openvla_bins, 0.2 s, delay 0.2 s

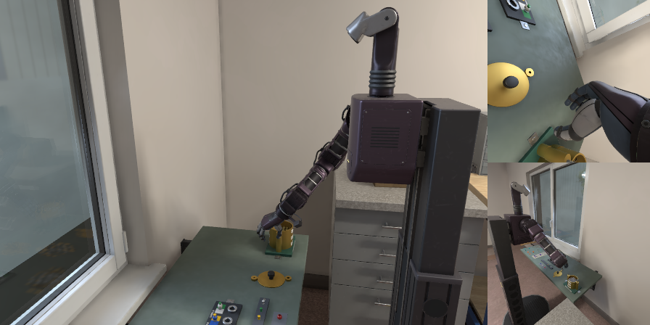R 102 282 1348, 8 78 62, -99 10 0, 41, tips 13 12 105, 18 66 105, 3 66 105, -11 66 102, -23 68 92. Base. Camera 776, -2 -96 -28

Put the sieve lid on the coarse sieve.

128 153 108 130 111 136 131 128 128 128 128 128 128 128 128 128 128 128 128 128 128 128 128 128 128
